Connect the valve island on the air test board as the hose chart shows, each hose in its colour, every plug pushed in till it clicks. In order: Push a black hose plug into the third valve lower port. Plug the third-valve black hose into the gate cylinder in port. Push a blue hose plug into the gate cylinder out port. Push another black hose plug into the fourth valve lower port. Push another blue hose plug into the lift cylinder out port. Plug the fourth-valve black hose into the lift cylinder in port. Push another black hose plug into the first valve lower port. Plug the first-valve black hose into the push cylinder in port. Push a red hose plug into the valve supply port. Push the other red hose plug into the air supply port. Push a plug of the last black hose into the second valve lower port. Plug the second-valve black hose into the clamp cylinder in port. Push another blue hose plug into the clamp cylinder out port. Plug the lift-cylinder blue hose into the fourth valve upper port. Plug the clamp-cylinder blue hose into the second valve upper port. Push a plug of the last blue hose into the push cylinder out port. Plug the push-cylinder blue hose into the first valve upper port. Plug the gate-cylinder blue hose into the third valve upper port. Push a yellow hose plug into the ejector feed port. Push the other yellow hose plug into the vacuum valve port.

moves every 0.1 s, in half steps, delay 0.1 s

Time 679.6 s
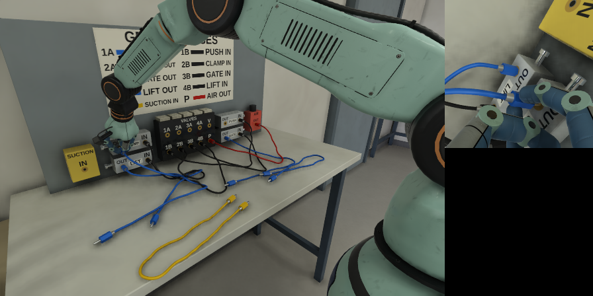C522 R417573429470588538447452569019t500528600i511503642m487502643e501480362

hold
hold
hold
hold
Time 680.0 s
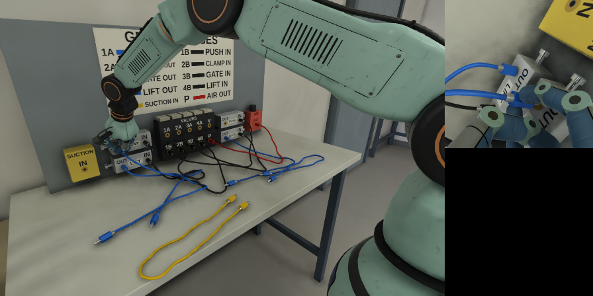C522 R417573429470587538447452569019t500528600i511503642m487502643e501480362

hold
hold
hold
hold
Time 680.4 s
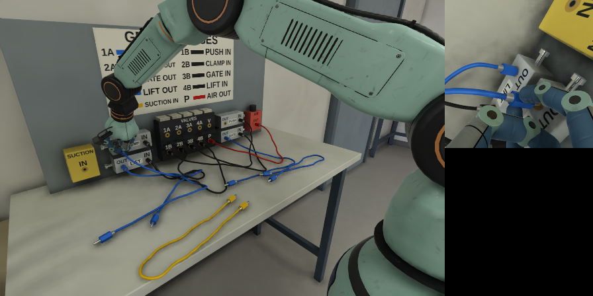C522 R417573429470587538447452569019t500528600i511503642m487502643e501480362

hold
hold
hold
hold
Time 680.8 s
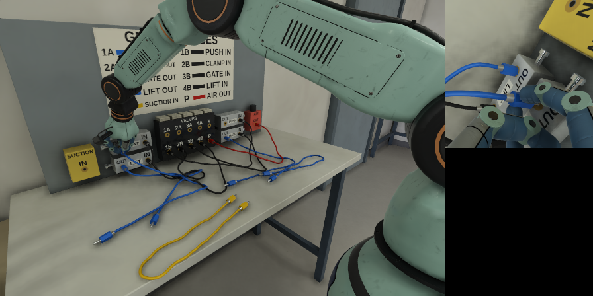C522 R417573429470588538447452569019t500528600i511503642m487502643e501480362

hold
hold
hold
hold
